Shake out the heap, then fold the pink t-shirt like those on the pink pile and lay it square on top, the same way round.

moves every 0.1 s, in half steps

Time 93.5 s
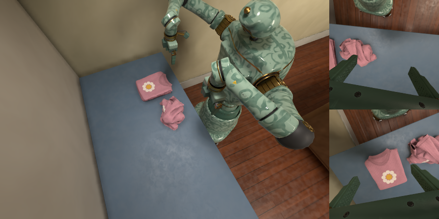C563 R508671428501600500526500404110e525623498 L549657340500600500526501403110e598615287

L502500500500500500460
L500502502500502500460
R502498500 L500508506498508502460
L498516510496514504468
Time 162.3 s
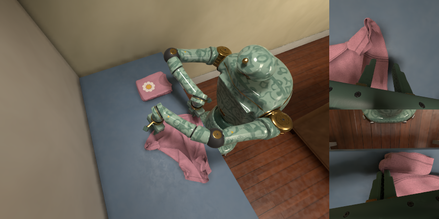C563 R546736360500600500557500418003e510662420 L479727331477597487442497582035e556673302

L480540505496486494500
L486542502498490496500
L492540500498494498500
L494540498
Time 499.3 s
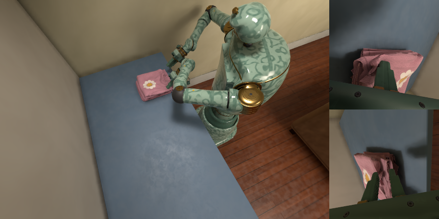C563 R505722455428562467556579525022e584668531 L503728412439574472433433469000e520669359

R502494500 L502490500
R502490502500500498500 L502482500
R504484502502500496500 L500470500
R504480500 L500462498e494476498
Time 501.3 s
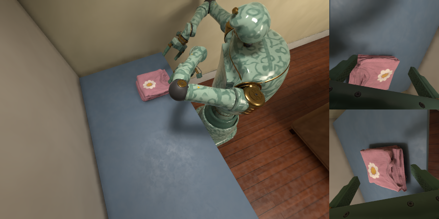C563 R507699455441576473569564532110e578655532 L518694396451584478423446465109e516636343

R502484498502500494500 L525482461502500494500
R502486498 L523486465502500494500e501490466
R502490498502500496500 L519492471502500494500
R502492498 L515494478
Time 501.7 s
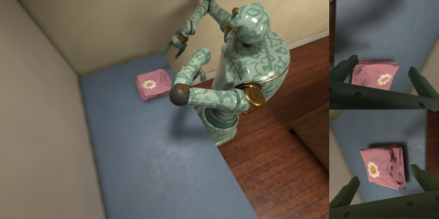C563 R508696454444579474571562533110e576654531 L522691389454587480421450464109e516634336

L508496488
hold
L502500498
R500500500
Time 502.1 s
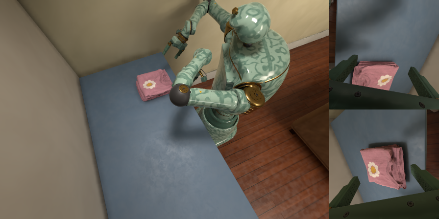C563 R508696454444579474572562533110e575654531 L523691388455587479421450464109e516633335

hold
hold
hold
hold
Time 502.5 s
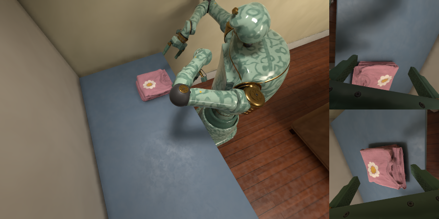C563 R508696454444579474572562533110e575654531 L523691388455587479421450464109e516633335

hold
hold
hold
hold
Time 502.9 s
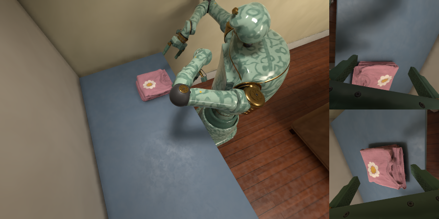C563 R508696454444579474572562533110e575654531 L523691388455587479421450464109e516633335

done
